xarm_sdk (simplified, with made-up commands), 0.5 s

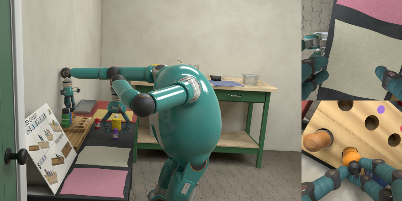R 584 -447 905, -8 8 -99, -42 90 10, 5, tips 0 -12 144, 12 18 147, -12 1 145. L 355 157 960, 1 0 -100, 100 -1 1, 69, tips 0 44 145, 12 -42 146, -12 -42 146. Base. Camera 548 1706 1461, -22 -95 -22, -98 21 5
right.set_servo_cartesian([584.0, -446.6, 905.3, 174.0, -2.4, -154.5])
right.set_gripper_position(34)
right.move_thumb(0.0, -12.4, 144.0)
right.move_index(11.5, 18.3, 146.7)
right.move_middle(-11.5, 1.2, 144.8)
left.set_servo_cartesian([355.4, 157.0, 959.7, 179.6, 0.2, 89.7])
left.set_gripper_position(465)
left.move_thumb(0.0, 43.6, 144.9)
left.move_index(11.5, -42.4, 146.4)
left.move_middle(-11.5, -42.4, 146.4)
base.move(0.0, 0.0, 0.0)

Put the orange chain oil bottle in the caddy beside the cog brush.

right.set_servo_cartesian([584.1, -446.6, 905.0, 174.0, -2.4, -154.5])
right.set_gripper_position(155)
right.move_thumb(0.0, -18.6, 144.5)
right.move_index(11.5, 22.6, 146.3)
right.move_middle(-11.5, 20.0, 146.1)
left.set_servo_cartesian([355.4, 156.9, 959.5, 179.7, 0.2, 89.7])
left.set_gripper_position(469)
left.move_thumb(0.0, 44.4, 145.6)
left.move_index(11.5, -42.9, 146.2)
left.move_middle(-11.5, -42.9, 146.2)
